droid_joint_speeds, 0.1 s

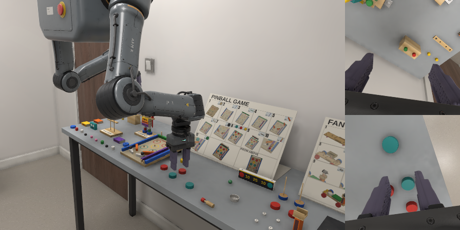R joints -32 22 8 113 -68 -66 -3, 201 -309 70, 1 1 -100, -97 26 -1, 42. L joints -3 4 4 120 4 -104 19, 434 302 252, 22 7 -97, -43 90 -4, 94. Torso joints 617. Base. Camera -486 -938 536, 68 67 -28, 71 -71 3

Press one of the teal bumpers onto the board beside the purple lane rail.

[-0.06, 0.25, 0.14, -0.31, 0.32, 0.38, -0.38, 0.56, 0.00, 0.00, 0.00, 0.00, 0.00, 0.00, 0.00, 0.00, -0.001, 0.000, 0.000, 0.00]
